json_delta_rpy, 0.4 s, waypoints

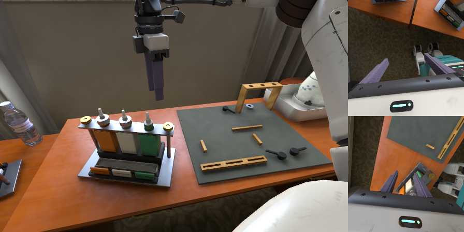R 528 -239 203, 0 0 -100, -98 17 0, 56. L 281 301 366, 0 0 -100, 0 -100 0, 128. Base. Head -34 37. Camera 142 -48 430, 66 -44 -61, -56 -83 0

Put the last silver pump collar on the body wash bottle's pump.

{"right": {"position": {"x": -18.8, "y": -131.8, "z": -35.5}, "rotation": {"roll": -5.8, "pitch": -4.8, "yaw": 9.7}}, "left": {"position": {"x": -0.1, "y": -0.1, "z": 0.3}, "rotation": {"roll": 0.1, "pitch": 0.0, "yaw": 0.0}}, "head": {"pan": 0.1, "tilt": 0.0}}
